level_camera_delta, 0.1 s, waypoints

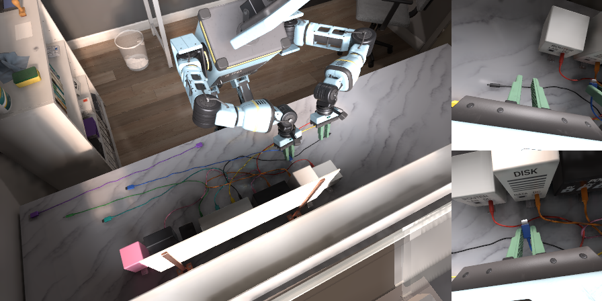R 273 998 546, 22 91 -36, -86 0 -51, 16. L 429 970 633, 18 91 -38, -91 0 -42, 19. Base. Camera 1069, 0 87 50, 100 0 0

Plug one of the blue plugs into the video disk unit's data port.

R520512470500512500484 L500500500500501500500 B500499500
